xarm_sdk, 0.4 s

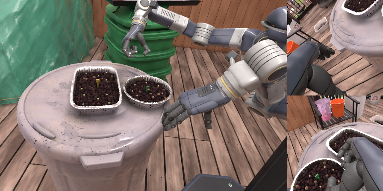R 544 -245 978, -44 51 -74, 76 64 -1, 29, tips 15 16 107, 16 77 107, 7 44 74, -10 40 66, -21 39 59. L 390 86 963, 0 0 -100, -100 0 0, 96, tips 15 12 123, 21 -106 124, 4 -106 125, -13 -107 122, -28 -104 102. Camera 529 478 1327, -2 -81 -59, -99 -5 11
right.set_servo_cartesian([544.0, -245.0, 978.3, -179.5, -42.1, 129.8])
right.set_gripper_position(259)
right.move_thumb(15.5, 16.3, 107.1)
right.move_index(16.0, 77.5, 107.2)
right.move_middle(6.5, 43.6, 74.3)
right.move_ring(-9.8, 40.3, 65.7)
right.move_little(-21.0, 39.1, 59.3)
left.set_servo_cartesian([390.4, 85.5, 962.6, 179.9, 0.1, -90.0])
left.set_gripper_position(850)
left.move_thumb(15.1, 12.0, 123.1)
left.move_index(21.1, -105.7, 124.2)
left.move_middle(4.0, -106.2, 125.3)
left.move_ring(-12.5, -106.9, 121.5)
left.move_little(-28.1, -104.4, 102.2)

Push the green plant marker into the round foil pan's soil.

finish()
